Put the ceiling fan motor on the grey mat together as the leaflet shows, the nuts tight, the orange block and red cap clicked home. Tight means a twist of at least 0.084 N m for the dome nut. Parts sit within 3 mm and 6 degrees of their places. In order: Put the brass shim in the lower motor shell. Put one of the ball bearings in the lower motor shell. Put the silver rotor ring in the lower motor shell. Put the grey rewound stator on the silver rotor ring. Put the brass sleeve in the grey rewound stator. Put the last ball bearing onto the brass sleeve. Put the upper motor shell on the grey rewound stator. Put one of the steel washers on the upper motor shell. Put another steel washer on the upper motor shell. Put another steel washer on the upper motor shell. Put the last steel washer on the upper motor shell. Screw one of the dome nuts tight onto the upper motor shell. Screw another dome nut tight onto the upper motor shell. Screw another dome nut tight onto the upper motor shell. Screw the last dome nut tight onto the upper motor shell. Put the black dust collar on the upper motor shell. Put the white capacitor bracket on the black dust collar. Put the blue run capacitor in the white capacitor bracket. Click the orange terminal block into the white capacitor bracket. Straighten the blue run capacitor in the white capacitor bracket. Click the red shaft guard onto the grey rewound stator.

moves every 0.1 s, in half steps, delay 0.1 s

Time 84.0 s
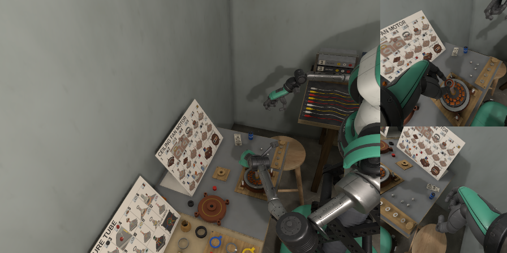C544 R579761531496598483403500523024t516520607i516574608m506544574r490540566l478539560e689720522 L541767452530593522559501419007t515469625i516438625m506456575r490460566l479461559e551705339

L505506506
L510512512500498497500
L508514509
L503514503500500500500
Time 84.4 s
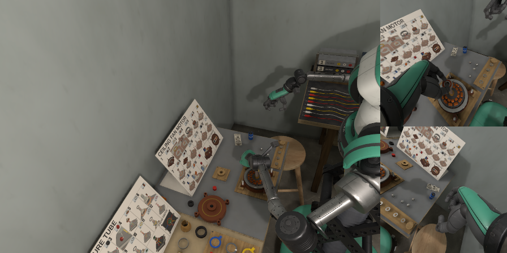C544 R579761531496598483403500523024t516520607i516574608m506544574r490540566l478539560e689720522 L542769454531592523560500420007t515469625i516438625m506456575r490460566l479461559e551706341

L503514500
L503514497
L503520497
L503522497
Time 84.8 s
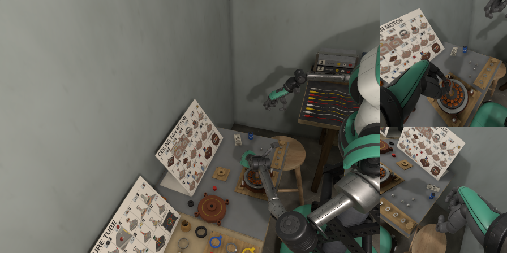C544 R579760531496599483403500523024t516520607i516574608m506544574r490540566l478539560e689720522 L542770454530593523559501420007t515469625i516438625m506456575r490460566l479461559e552708341

R498500501 L503524497
L502530496i499498501
L502534496t499499499
L503540495t498498499
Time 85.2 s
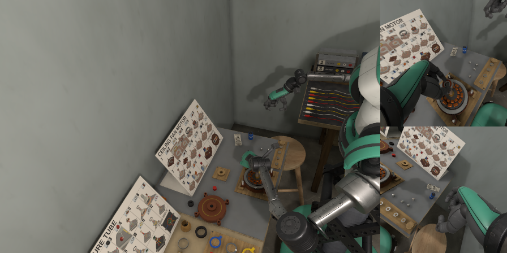C544 R579760531496599483403499523024t516520607i516574608m506544574r490540566l478539560e689720522 L542771454530592524559502419007t517470625i516440625m506456575r490460566l479461559e552708341

L505544496t496497499i498496501
L506550495t496498500i499498501e502512506
L506558495t497493499i500504499m500500498r500500499l500500499e503514507
L507566492t498486496i502511496m500500497r500500497l500500497
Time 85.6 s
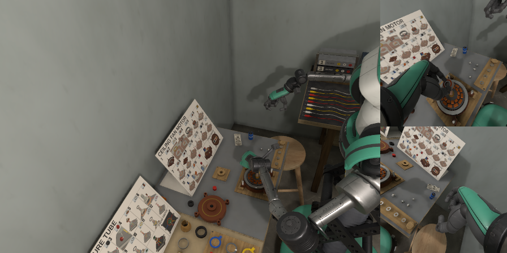C544 R580760530495599483403499523024t516520607i516574608m506544574r490540566l478539560e689720522 L542771455529592525559503419007t519471624i516441624m506456574r490460566l479461559e552708342

L495502504499500498500t498479494i502516494m500500497l501500497
R494504505 Li502512496m500500497r500500497
R495502504 L493502511t498485495m500500497r500500497l501499498
L498506504501500502500m500500497l500500498
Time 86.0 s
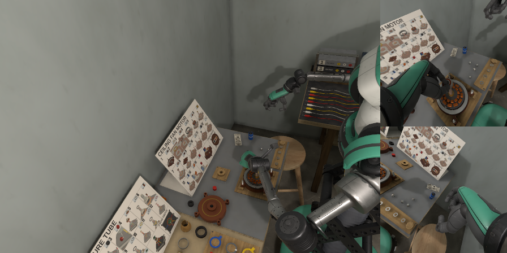C544 R579761531496598483403500523024t516520607i516574608m506544574r490540566l478539560e689720522 L542771455531592525559502419000t517466623i518454620m506456570r490460562l479461556e552708341

Lm500500497r500500497l500500498
Lm500500497l500500498
L498502504m500500497r500499497l500499498
L497502503m500500497l500499498
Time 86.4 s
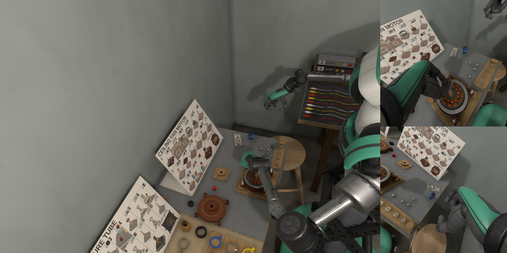C544 R579760531496599483403500523024t516520607i516574608m506544574r490540566l478539560e689720522 L542771455530592525559502419000t517465623i518453620m506456567r490460559l479460553e552708341

L498500501m500500497r500499498l500499498
Lm500499498r500499498
L500498500t498503502i498486505m500500504r500500503l501501503
L498494501t498504502m500501511r500501509l501502508
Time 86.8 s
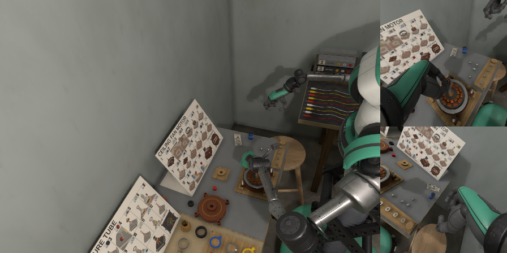C544 R579761531496598483403500523024t516520607i516574608m506544574r490540566l478539560e689720522 L542771454530592525559502419000t516464623i518450622m506456565r490459557l479459552e552708341

L498490501t498506502i498488504
L497486497t499506501i499493501
L495484494497498500500t500503500i499496500
L497484493496498501500
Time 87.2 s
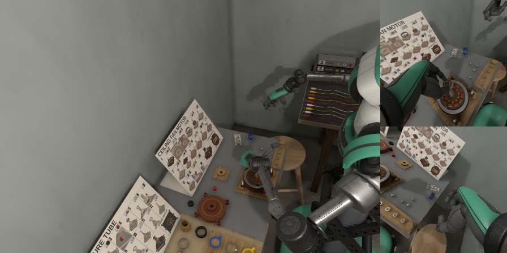C544 R579761531496598483403500523024t516520607i516574608m506544574r490540566l478539560e689720522 L541768454530592525559503419008t515470625i516437626m506457575r490460566l479461559e552707340

L496490495496500501500
hold
L499498498
hold
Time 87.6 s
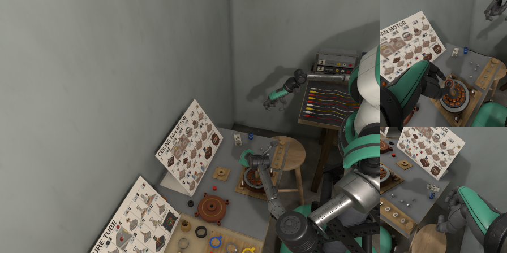C544 R579761531496598483403500523024t516520607i516574608m506544574r490540566l478539560e689720522 L541767453530593523559501420009t515470625i515436625m506457575r490460566l479461559e551706340

hold
L500500500
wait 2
L500490500
L500480500t500499500
L500476500
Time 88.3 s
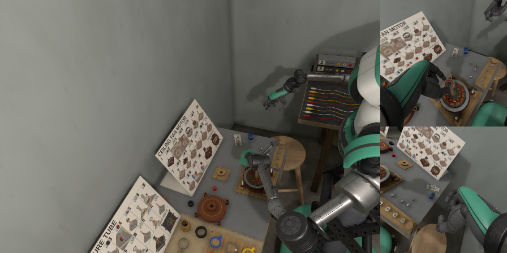C544 R579761531496598483403500523024t516520607i516574608m506544574r490540566l478539560e689720522 L541765453529593523559501420009t515470625i515436625m506457575r490460566l479461559e551705339

L500482500
L500490500
hold
hold
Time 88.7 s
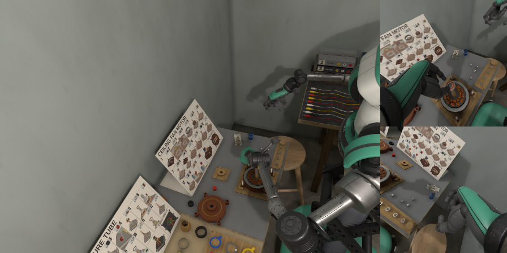C544 R579761531496598483403500523024t516520607i516574608m506544574r490540566l478539560e689720522 L541762453530593523559501420008t515469625i515436625m506457575r490460566l479461559e551704339

hold
Lt500502500i500498501
Lt500510501i500487502m499499511
Lt500525502i502474502m498488532
Lt500535499i505466498m497459546
Lt500532497i504473497m499446537
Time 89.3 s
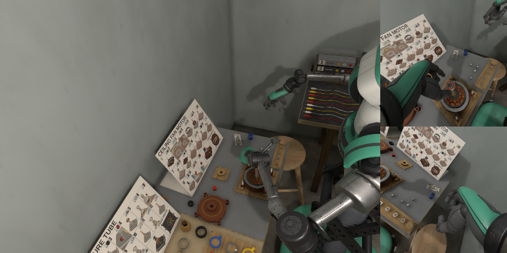C544 R579761531496598483403500523024t516520607i516574608m506544574r490540566l478539560e689720522 L541762453530593523559501420038t515487627i516416628m505451599r490460566l479461559e551704339

Li506483497m502452516
Li505494499m503473502
Li503499500
hold
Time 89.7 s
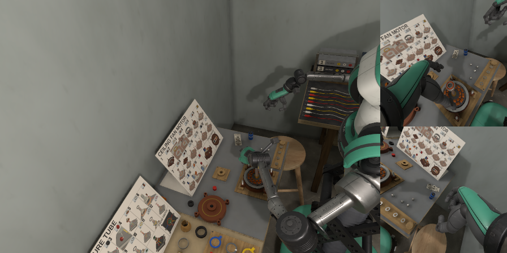C544 R579761531496598483403500523024t516520607i516574608m506544574r490540566l478539560e689720522 L541762453530593523559501420096t515512623i524395624m506394626r490460566l479461559e551704339

L500500500497494500500t500491501i500506501m500506500
L503500500494486502500t500485501i500511501m500512500
L504500502491480502500t500485501i500512501m500512500
L504500502488472504500t500488500i500511500m500511500
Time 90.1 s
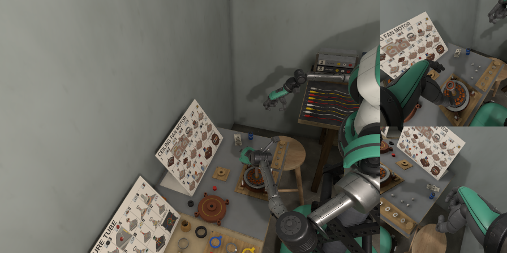C544 R579761531496598483403500523024t516520607i516574608m506544574r490540566l478539560e689720522 L541762453527594522565499424082t515500624i523404626m506403625r490460566l479461559e551704340

L504500502487468506500t500487500i500511500m500512500e493508521
L504498502487466506500t500486500i500510500m500512500
L504498502485466504500t500488500i500510500m500512500
L504500502485466504500t500490500i500511500m500512500
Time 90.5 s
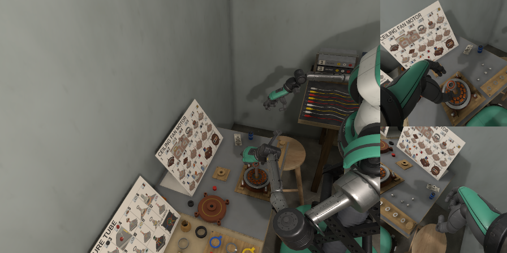C544 R579761531496598483403500523024t516520607i516574608m506544574r490540566l478539560e689720522 L541762453520596519581495442052t515485624i523417626m506418626r490460566l479461559e550707344

L504500502485468504500t500491500i500512500m500512500
L504500502487468506500t500491500i500513500m500513500
L503500503485466507500t500490500i500512500m500511500
L503500503484466505500t501489497i500507498m500506498r500500499l500500499
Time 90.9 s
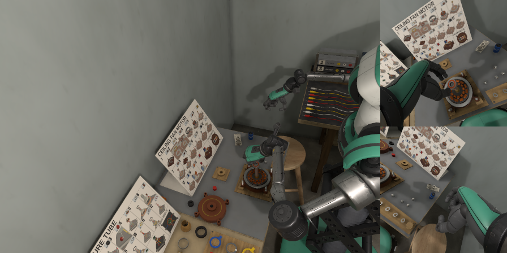C544 R579761531496599483403500523024t516520607i516574608m506544574r490540566l478539560e689720522 L542763453513598513593493464025t515473625i523433626m506433626r490460566l479461559e549710352

L503500503485468504500t500500499i500503500m500502500r500500501l500500501
L504500502485468504500t500500499i500502500m500502500l500500501e497506554
L504502502485466504500t502483494i499511497m499510496r500500499l500500499
L503502503484466505500t500502501i500501500m500501500r499500500l500500499
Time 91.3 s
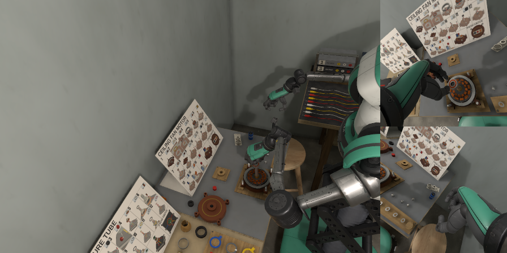C544 R579761531496599483403500523024t516520607i516574608m506544574r490540566l478539560e689720522 L542763454507600505599493489014t515468623i523439625m506439625r490460566l479461560e548712363

L504502502485468504500t500502501i500501500m500501500
L504500502487470506500t501492497i499505498m500505498r500500498l500500499
L501500502488474504500t499503502i500497501m500498501r501500500l500500501
L501500502490480503500t499505502i501495501r500500501
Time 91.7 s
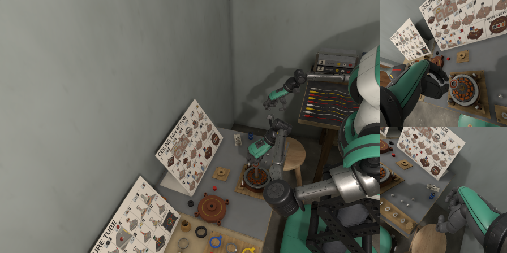C544 R579761531496599483403500523024t516520607i516574608m506544574r490540566l478539560e689720522 L543763454504600496599497513000t516459621i523445623m506445623r490460565l478461558e549715374

L503504500494488502500
L503508500
L503512500
L500512500
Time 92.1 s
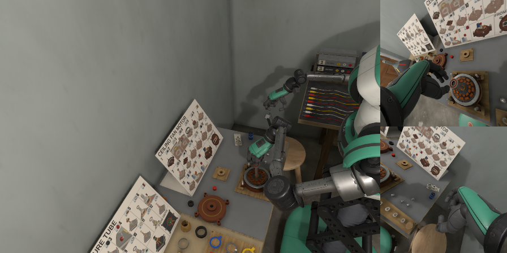C544 R579761531496598483403500523024t516520607i516574608m506544574r490540566l478539560e689720522 L543764454503600493598499521014t515467624i524439625m506439625r490460566l478461560e551716379

L500510500
hold
hold
hold
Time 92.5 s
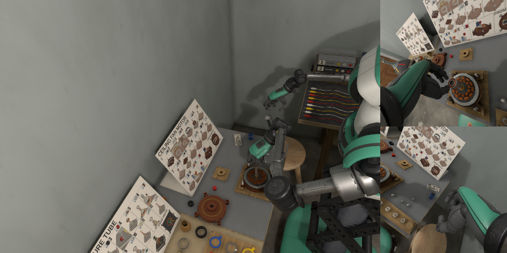C544 R579761531496598483403500523024t516520607i516574608m506544574r490540566l478539560e689720522 L543766454503600493598499521014t515468624i524439625m506439625r490460566l478461560e551717379

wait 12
L501500502t500498500m500501500
L499504506t501490498i499504499m500504498r500500498l501500498
L499506508t500497500i500501500m500501500r500500499l501500500
L499506508t501491497i499505499m500505498r500500498l500500498
L501506507t500504501i500499501m500499501r500500501l500500501e500494510
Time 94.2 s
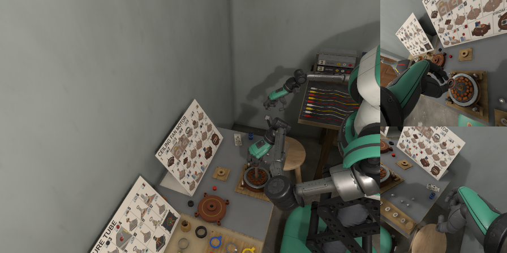C544 R579761531496598483403500523024t516520607i516574608m506544574r490540566l478539560e689720522 L543767455503600493598499521005t515462623i523441625m506442624r490460565l479461559e551717380

L501506507m500498501
L499504506t499506502
L500506503
L500506500
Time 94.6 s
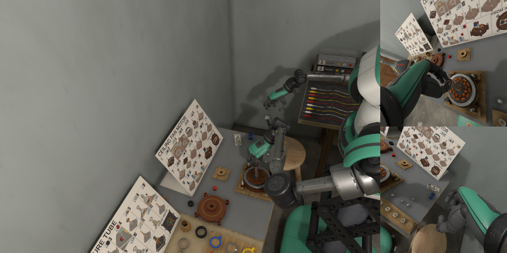C544 R579761531496598483403500523024t516520607i516574608m506544574r490540566l478539560e689720522 L543768456503600492598499521010t515465624i523440626m506441625r490460566l479461560e552716382

L502506499
L502506499
L500508500
L500508500
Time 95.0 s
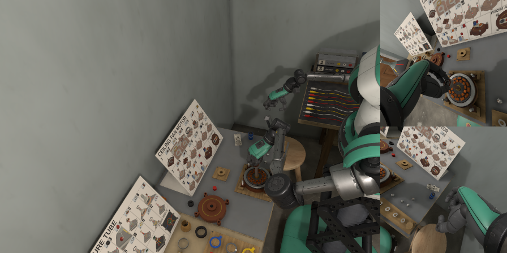C544 R579761531496598483403500523024t516520607i516574608m506544574r490540566l478539560e689720522 L543770456503600493598499521011t515466624i523440626m506440625r490460566l479461560e552717382

L500508497
L500510497t501501500
L500512497
L500514497
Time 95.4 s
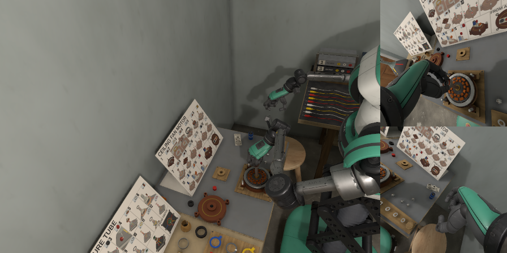C544 R579761531496598483403500523024t516520607i516574608m506544574r490540566l478539560e689720522 L543770457503600493598499521011t514466624i523440626m506440625r490460566l479461560e552717382

L500514497
L500518497
L500520497t501500500i501500500
L502522496i501499500
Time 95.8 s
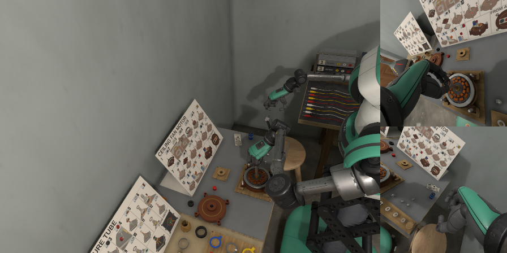C544 R579761531496598483403500523024t516520607i516574608m506544574r490540566l478539560e689720522 L543771457502600493598499521011t515467624i523441625m506441625r490460566l479461560e552717382

L501524494
L499500498
Lt501498500m501498502
hold
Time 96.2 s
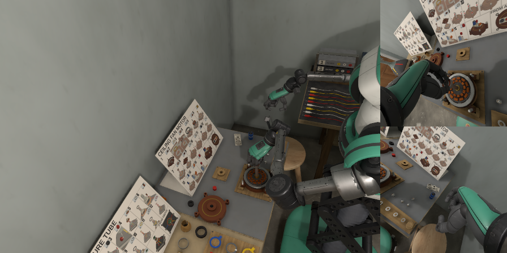C544 R579761531496598483403500523024t516520607i516574608m506544574r490540566l478539560e689720522 L543771457503600493598499521011t515467624i524441625m506441625r490460566l479461560e552718382

Lt500499500
Lm500499501
hold
L500504497t500499500
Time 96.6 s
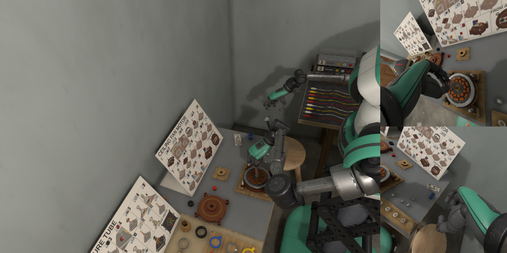C544 R579761531496598483403500523024t516520607i516574608m506544574r490540566l478539560e689720522 L543771457503600493598499521011t515467624i524440625m507441625r490460566l479461560e552718382

L502510496m500499500
L502514496499500498500
L502520496t500498500m500498501
L502524496i499500500
L503530495
